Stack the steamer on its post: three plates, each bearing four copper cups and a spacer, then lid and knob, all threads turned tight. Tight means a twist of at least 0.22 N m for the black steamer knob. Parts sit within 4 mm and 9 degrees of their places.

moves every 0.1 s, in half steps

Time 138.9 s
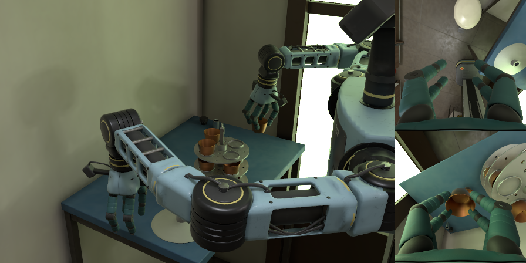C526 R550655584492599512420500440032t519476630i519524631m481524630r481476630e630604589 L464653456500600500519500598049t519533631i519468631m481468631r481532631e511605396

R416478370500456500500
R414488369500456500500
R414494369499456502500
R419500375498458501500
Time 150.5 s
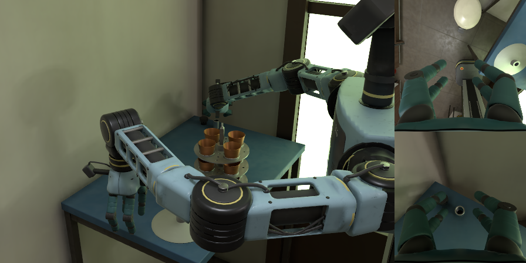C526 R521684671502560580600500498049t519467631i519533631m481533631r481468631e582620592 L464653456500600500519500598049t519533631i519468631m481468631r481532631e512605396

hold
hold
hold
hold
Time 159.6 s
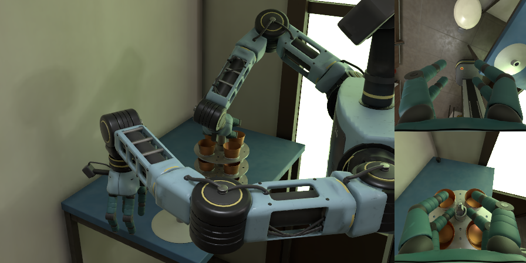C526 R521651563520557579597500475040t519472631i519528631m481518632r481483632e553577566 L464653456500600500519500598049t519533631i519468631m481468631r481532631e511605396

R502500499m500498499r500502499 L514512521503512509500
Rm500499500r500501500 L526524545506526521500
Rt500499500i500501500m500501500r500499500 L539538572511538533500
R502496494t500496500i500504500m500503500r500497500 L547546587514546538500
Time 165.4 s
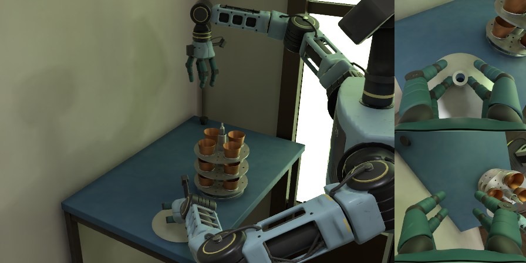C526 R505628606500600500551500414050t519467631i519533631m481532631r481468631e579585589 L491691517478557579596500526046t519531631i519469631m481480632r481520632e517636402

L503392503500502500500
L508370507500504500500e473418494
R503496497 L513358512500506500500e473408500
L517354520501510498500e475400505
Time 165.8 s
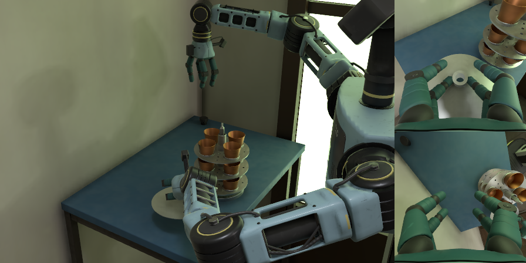C526 R505628606500600500551500414050t519467631i519533631m481532631r481468631e579585589 L491671518480557579597500525046t519531631i519469631m481479632r481520632e513626400

L518354522501510498500e481406515
L520352525500512500500e486408519
L522352525500512500500e490414518
Re497498497 L525354528500512500500e495422524
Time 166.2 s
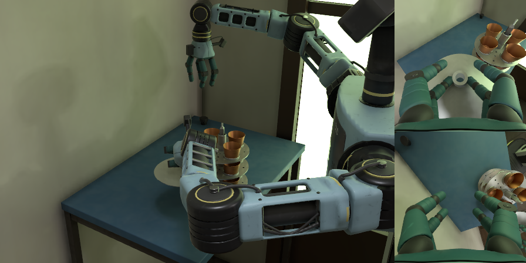C526 R505628606500600500551500414050t519467631i519533631m481532631r481468631e579584589 L494649523485558580598500519046t519531631i519469631m481479632r481520632e510611402

L532364539500514500500e497430539
L542378555500514500500
L558408578502514501500
L569440596502514501500
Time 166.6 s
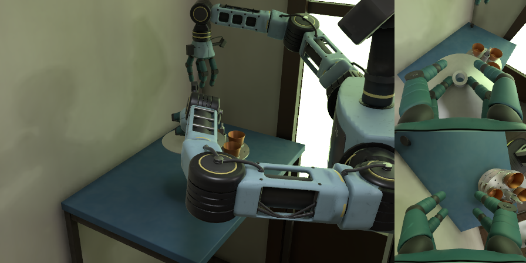C526 R505628606500600500551500414050t519467631i519533631m481532631r481468631e579584588 L500631532490558581599500512046t519531631i519469631m481479632r481520632e510601409

L577468611502512501500
L582486617500512500500
L584496617502510501500
L581502612502510501500
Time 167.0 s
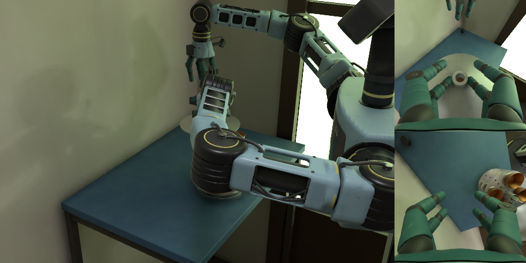C526 R505628606500600500551500414050t519467631i519533631m481532631r481468631e579584588 L512629551496558581600500505046t519531631i519469631m481479632r481520632e512599427

L570510594502510501500
L554518571502508501500
L533518541
hold
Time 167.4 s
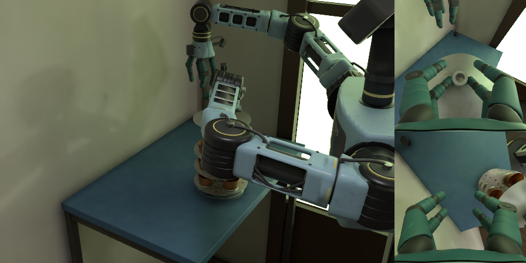C526 R505628607500600500551500414050t519467631i519533631m481532631r481468631e579584588 L520631563500558582600500501046t519531631i519469631m481479632r481520632e516601440

L507504504
hold
hold
hold
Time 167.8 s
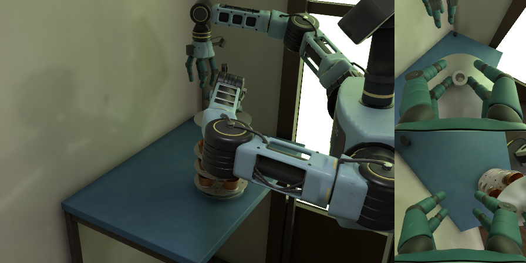C526 R505628606500600500551500414050t519467631i519533631m481532631r481468631e579584588 L520632563499557582600500501046t519531631i519469631m481479632r481520632e517601441

L511494497
L522492496
L529494494
L529502494
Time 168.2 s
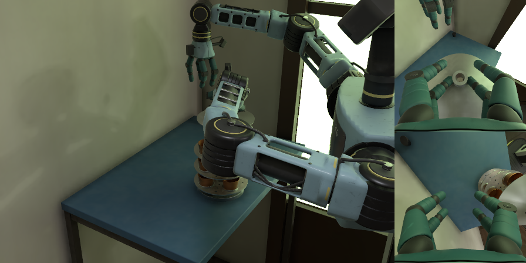C526 R505628606500600500551500414050t519467631i519533631m481532631r481468631e579584588 L523631563499557582600500501046t519531631i519469631m481479632r481520632e517600441

L521504494
L514502496500502500500
hold
L503498497
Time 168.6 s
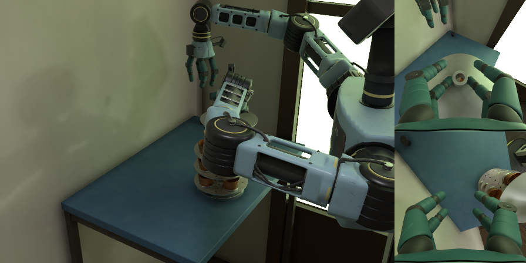C526 R505628606500600500551500414050t519467631i519533631m481532631r481468631e579584588 L525632563500557582600500500046t519531631i519469631m481479632r481520632e517600441

hold
hold
L482488499
L463480499
L452488500
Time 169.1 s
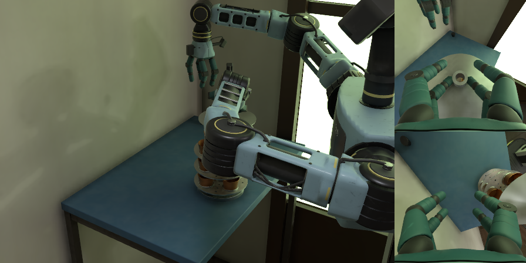C526 R505628606500600500551500414050t519467631i519533631m481532631r481468631e579584588 L523631563500557582600500500046t519531631i519469631m481479632r481520632e517600441

L456504501
L471512500
L486510498
hold
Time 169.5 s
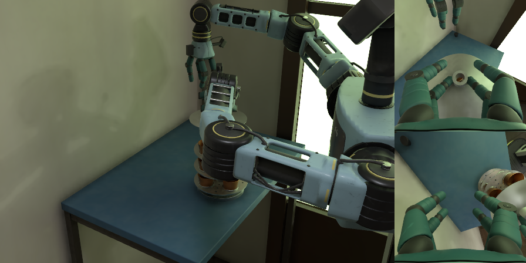C526 R505628606500600500551500414050t519467631i519533631m481532631r481468631e579584588 L517631564500557582600499500046t519531631i519469631m481479632r481520632e517602441

L501500496501498502500
hold
hold
L501498496500500500500
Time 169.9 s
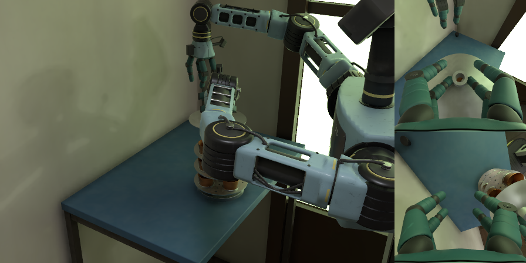C526 R505628606500600500551500414050t519467631i519533631m481532631r481468631e579584588 L517632563499557582600500501046t519531631i519469631m481479632r481520632e517602441

hold
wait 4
L503496497
hold
hold
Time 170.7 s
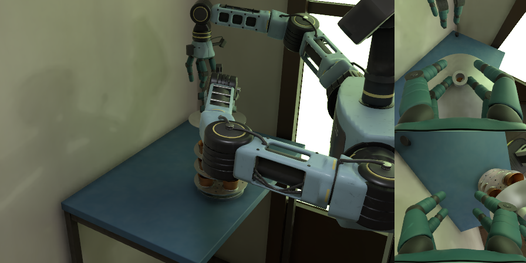C526 R505628606500600500551500414050t519467631i519533631m481532631r481468631e579584588 L517632563499557582600500501046t519531631i519469631m481479632r481520632e517602441

L512500493
L524504491
L526510489
L524516491
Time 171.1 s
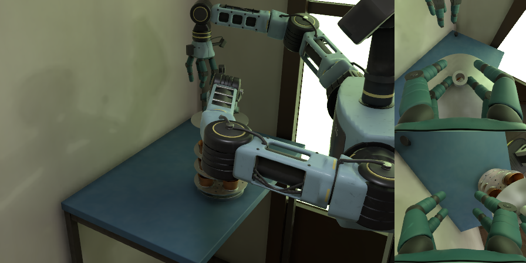C526 R505628606500600500551500414050t519467631i519533631m481532631r481468631e579584588 L519632563499557582600500501046t519531631i519469631m481479632r481520632e516602441

L514526494
L508534494
L503542497
L503546497
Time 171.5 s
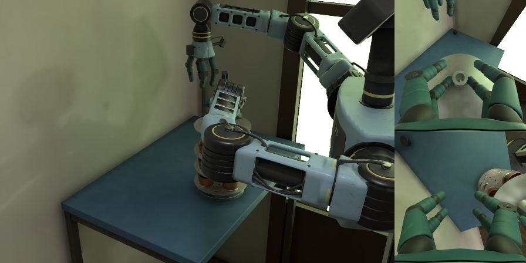C526 R505628606500600500551500414050t519467631i519533631m481532631r481468631e579584588 L521637562499557582600500501046t519531631i519469631m481479632r481520632e516604440

L503548497
L503544497
L503532497
hold
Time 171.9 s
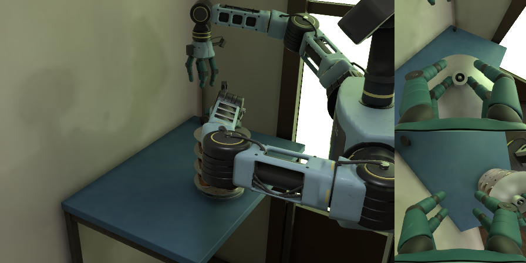C526 R505628606500600500551500414050t519467631i519533631m481532631r481468631e579584588 L521645563499557582600500501046t519531631i519469631m481479632r481520632e516607441

hold
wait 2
L503500497m500502499r500499499
Lm500501500r500499500
Lt500501500i500499500m500499500r500501500
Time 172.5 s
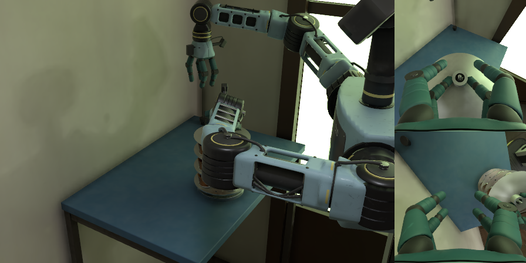C526 R505628606500600500551500414050t519467631i519533631m481532631r481468631e579584588 L521646562499557582600500501046t519531631i519469631m481478632r481521632e516608441

L502498492t500504500i500496500m500497500r500503500
L501486469t500505500i500495500m500496500r500505500e489482474
L501470442t500501500i500498500e478476447
L496458409t500498500i500501500m500490499r500510499e470470420
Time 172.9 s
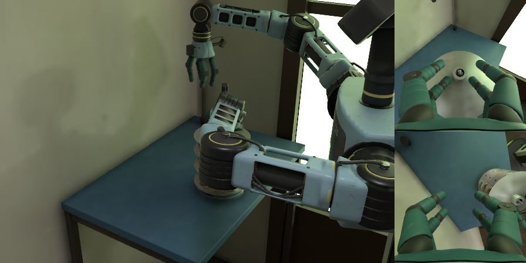C526 R505628607500600500551500414050t519467631i519533631m481532631r481468631e579584588 L521643558499557582600500501053t519535631i519466631m481474633r481525632e515606438

L491454386m500492499e469472396
L480466373e473476383
L469478369m500498499
L460494369
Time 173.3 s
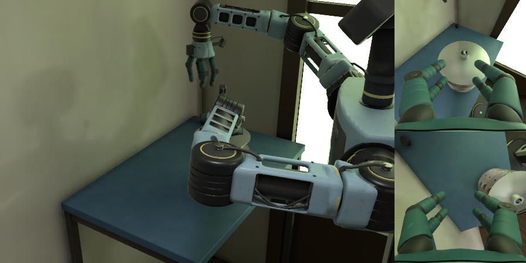C526 R505628606500600500551500414050t519467631i519533631m481532631r481468631e579584588 L517638539499557582600500501049t519533631i519467631m481467631r481533631e510602420

L456506370
L454518369
L454528371
L455536373m500501500
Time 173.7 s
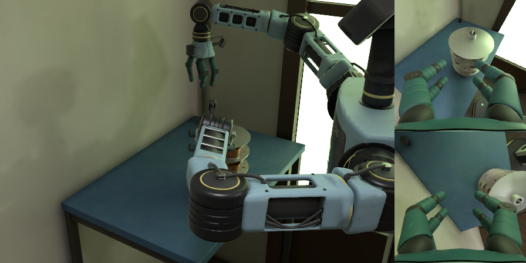C526 R505628606500600500551500414050t519467631i519533631m481532631r481468631e579584588 L510641519499557582600501501049t519533631i519467631m481467631r481533631e511604399

L457542380
L463540395
L471536416
L483524445
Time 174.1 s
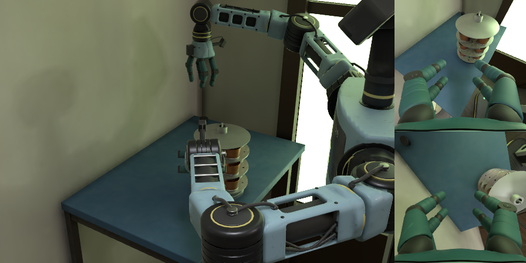C526 R505628606500600500551500414050t519467631i519533631m481532631r481468631e579584588 L504647503499557582600501501049t519533631i519467631m481468631r481533631e516608383

hold
L498504487
hold
hold
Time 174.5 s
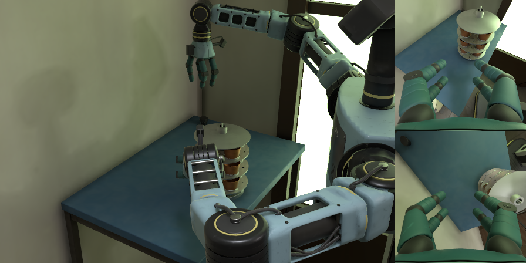C526 R505628606500600500551500414050t519467631i519533631m481532631r481468631e579584588 L503648501499557582600500501049t519533631i519467631m481468631r481533631e517609380

hold
B501499500
B506495496
B516488489
B528479481
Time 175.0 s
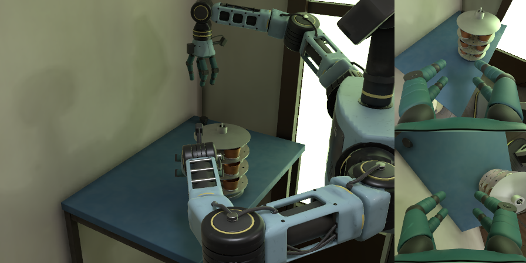C526 R505627609500600501550501413050t519467631i519533631m481532631r481468631e578584591 L502648504500557582600501499049t519533631i519467631m481468631r481533631e514609384

B537470475
B544464471
B548461468
B549460467
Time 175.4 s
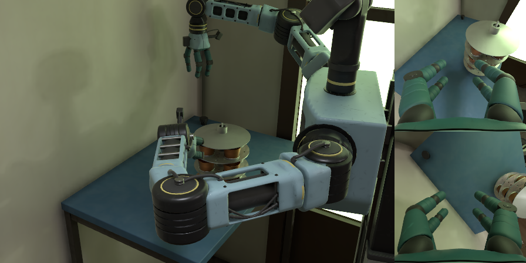C526 R502628635501600500543500410050t519467631i519533631m481532631r481468631e574584610 L490648530507557582600500491049t519533631i519467631m481468631r481533631e493610409

R506496495499500502500 B546463469
B540468473
B531475479
B521483486
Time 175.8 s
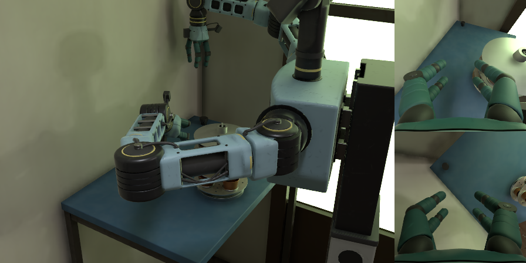C526 R502629660500600500536500407050t519467631i519533631m481532631r481468631e573584629 L482648557513558581599500484049t519533631i519467631m481468631r481533631e476609435

hold
hold
hold
hold
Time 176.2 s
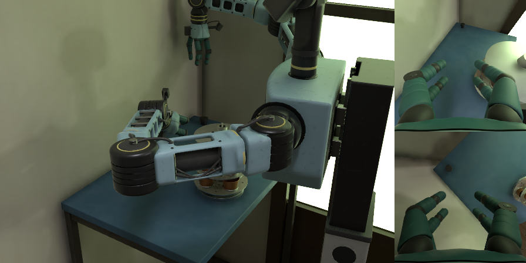C526 R503627662500600500535500406050t519467631i519533631m481532631r481468631e572584632 L482648558514557581598501483049t519533631i519467631m481468631r481533631e473609438

hold
hold
hold
hold
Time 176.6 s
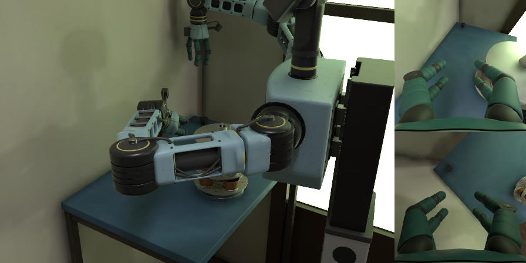C526 R502628663500600500534500406050t519467631i519533631m481532631r481468631e572585632 L482648560514557581598500483049t519533631i519467631m481468631r481533631e473609438

hold
hold
hold
hold
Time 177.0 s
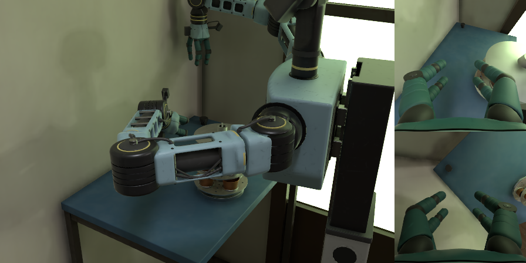C526 R502628663500600500534500406050t519467631i519533631m481532631r481468631e572585632 L482648559514557581598500483049t519533631i519467631m481468631r481533631e473609438

R504532507500506500500
R509566517500512500500e505532510
R512604529500518500500e505552516
R516624536500520500500e507562517
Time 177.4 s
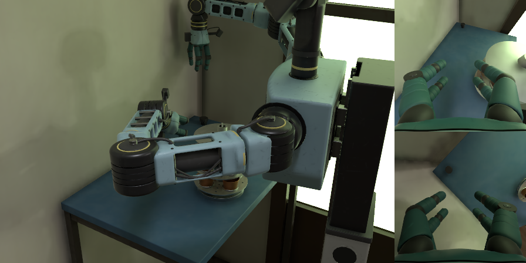C526 R503636665500600500530500405050t519467631i519533631m481532631r481468631e572588633 L482648559514557581598500483049t519533631i519467631m481468631r481533631e473609438

R517636541502522501500e502558515
R519640541502524501500e499554510
R517642541502524501500e486546506
R517642541502524501500
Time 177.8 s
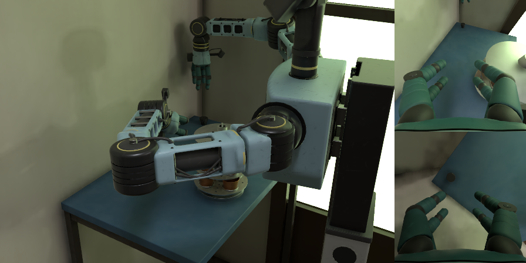C526 R505658672501600500518499402050t519467631i519533631m481532631r481468631e572597635 L482648559514557581598500483049t519533631i519467631m481468631r481533631e473609438

R517642541502524501500
R517640541502524501500
R516624536502522501500
R512600529501518502500
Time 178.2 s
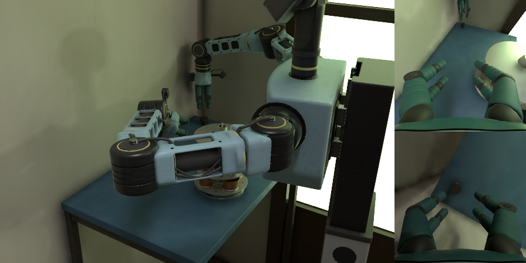C526 R507680678501600499505499400050t519467631i519533631m481532631r481468631e567605635 L482648559514557581598500483049t519533631i519467631m481468631r481533631e473609438

R507564517
hold
R502510501502502501500
hold
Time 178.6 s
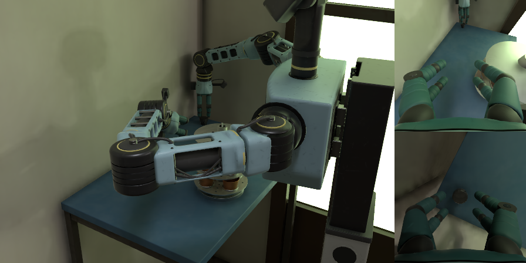C526 R508688681500600500501500400050t519467631i519533631m481532631r481468631e564609634 L482648559514557581598500483049t519533631i519467631m481468631r481533631e473609438

hold
hold
R502514499t500505500i500495500m500495500r500505500
R503532497
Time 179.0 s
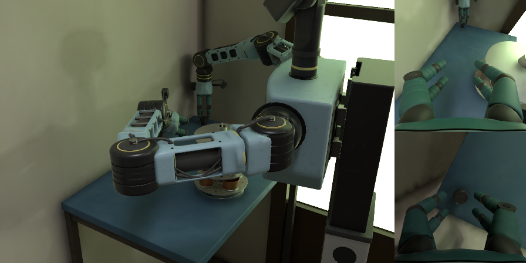C526 R508689681500600500501500400045t519470631i519531631m481530631r481470631e564609634 L482648559514557581598500483049t519533631i519467631m481468631r481533631e473609438

R503544497t500505500i500495500m500495500r500505500
R501546496t500503499i500495499m500495499r500505499
R501532496t500510497i500485496m500485496r500514496
R501518496t500504499i500495499m500495499r500505499
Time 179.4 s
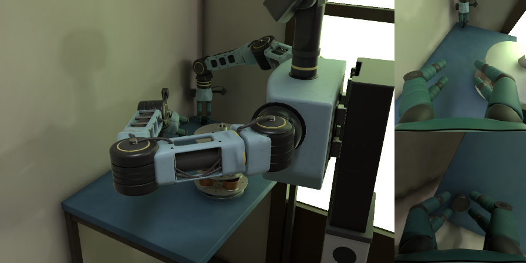C526 R508696681500600500501500400027t519478630i519521629m481520629r481479629e562613633 L482648559514557581598500483049t519533631i519467631m481468631r481533631e473609438

Rt500499501i500502501m500503501r500497501
hold
Rt500497501
hold
Rt500506500i500494500m500494500r500505500
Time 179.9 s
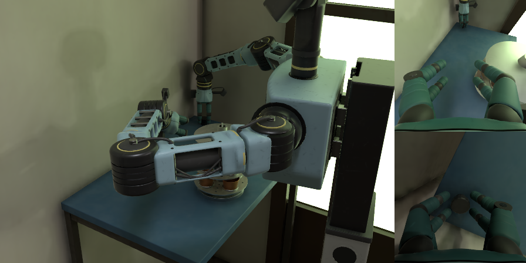C526 R508697681500600500501500400035t519474631i519525631m481526631r481474631e562614633 L482648559514557581598500483049t519533631i519467631m481468631r481533631e473609438

Rt500512500i500488500m500488500r500512500
R501496496t500512500i500488500m500488500
Rt500505500i500495500m500495500r500510500
Ri500495500r500505500
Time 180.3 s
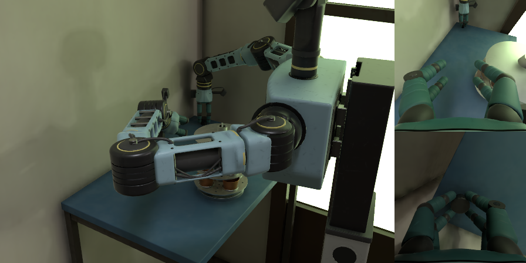C526 R508697681500600500501500400014t519485632i519516631m481516632r481484631e562613633 L482648559514557581598500483049t519533631i519467631m481468631r481533631e473609438

Rt500504498i500494498m500493498r500505498
R501490498t500509497i500488495m500486495r500510496e497494497
R502464499t500511495i500484492m500482492r500515493e503480503
R501432498t500510496e515462505
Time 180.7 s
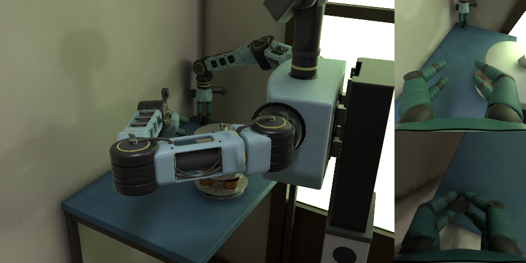C526 R508695681500600500501500400009t519488630i519513630m481514631r481485631e562612633 L482648559514557581598500483049t519533631i519467631m481468631r481533631e473609438

R503400497i500486494m500485493r500515493e529456509
R501376496e531458507
R503364497e530458505
R503362497500500500500e522456503
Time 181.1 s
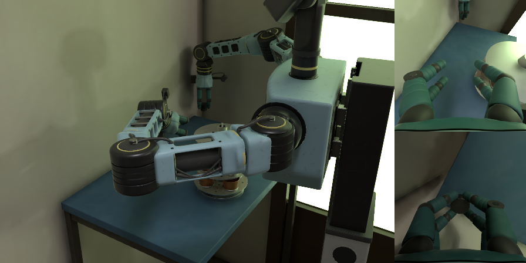C526 R508679681500600500501500400007t519489630i519512630m481514630r481485631e567605635 L482648559514557581598500483049t519533631i519467631m481468631r481533631e473609438

R501378496
R503402497
R501436496
hold
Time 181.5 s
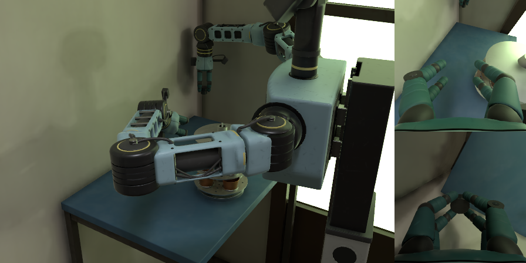C526 R508662681500600500501500400007t519489630i519512630m481514630r481485631e570600635 L482648559514557581598500483049t519533631i519467631m481468631r481533631e473609438

hold
hold
R501496496
hold
B499501500
